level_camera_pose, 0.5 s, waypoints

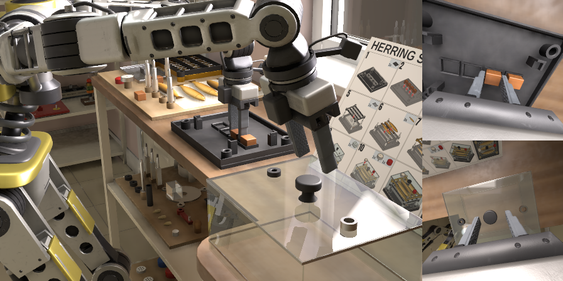R 134 336 783, 27 95 14, 44 0 -90, 55. L 48 507 1338, 0 100 0, 43 0 -90, 35. Base. Camera 539, -1 37 93, 100 3 0
R534584446527595514544500410055 L512627584500600500543500410035 B500500500

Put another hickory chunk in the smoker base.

L511620585
